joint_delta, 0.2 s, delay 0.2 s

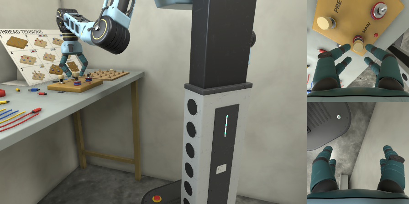R joints -11 4 -10 25 -52 -1 88, 134 -260 528, 22 -1 -98, 88 -42 20, 112, tips 19 -66 131, 19 66 131, -19 66 131, -19 -66 131. L joints -20 19 30 119 27 -108 63, 289 432 919, 1 0 -100, -19 -98 0, 32, tips 18 24 131, 19 -24 131, -19 -24 131, -19 25 131. Torso joints 830. Base. Camera -653 503 1076, 86 -40 -31, -42 -91 -1

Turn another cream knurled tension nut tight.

R499501496502502499502500t500500500i500500500m500500500r500500500 L607327544514298442945501t500500500i500500500m500500500r500500500 B500500500
